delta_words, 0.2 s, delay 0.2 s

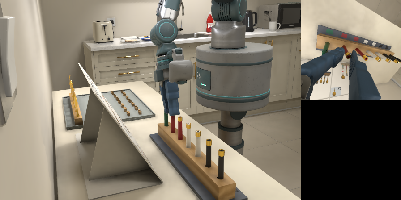R 60 320 884, 9 95 -30, 30 -31 -90, 19. Base. Camera 444, -1 30 95, 100 4 0

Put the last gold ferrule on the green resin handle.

R left 9 up 22 away 18 tipaway 0 B500500500
